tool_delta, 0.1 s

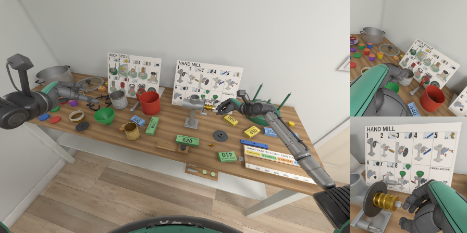R 230 491 517, -63 76 17, 26 0 97, 15, tips 15 32 124, 21 61 125, 4 62 125, -13 62 122, -27 65 109. L -303 283 387, 58 57 58, 71 1 -71, 96, tips 15 12 123, 21 -106 124, 4 -106 125, -13 -107 122, -28 -104 102. Base. Head 0 46. Camera 649, 0 72 70, 100 0 0

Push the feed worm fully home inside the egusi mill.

R506500501500500500501t500500500i500500500m500499500r500500500l500500500 L500500500 B500500500
